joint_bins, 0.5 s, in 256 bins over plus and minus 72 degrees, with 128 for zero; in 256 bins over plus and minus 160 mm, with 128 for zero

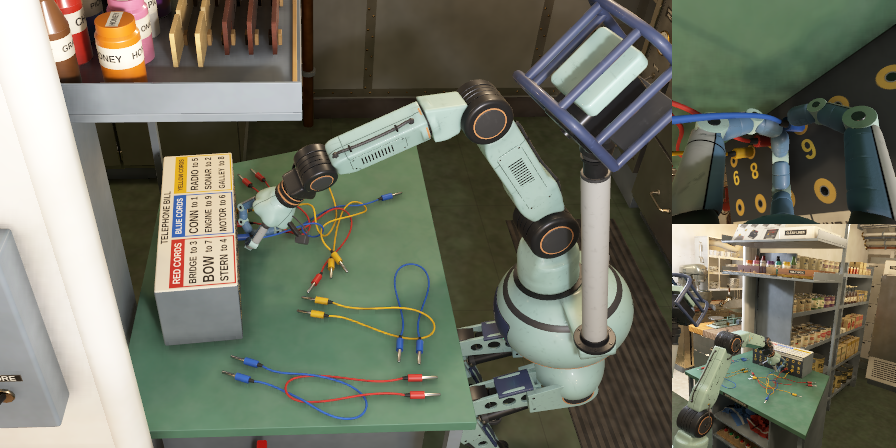R joints -11 13 84 -25 35 4, 659 63 37, 60 -10 -79, 76 39 52, 9, tips 0 -10 129, 19 2 133, -8 0 128. Torso joints 47. Base. Camera 521 1277 1112, -4 -76 -65, -100 3 2

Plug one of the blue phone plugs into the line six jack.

128 124 133 126 126 130 28 128 114 135 143 135 139 114 135 139 128 129 128 128
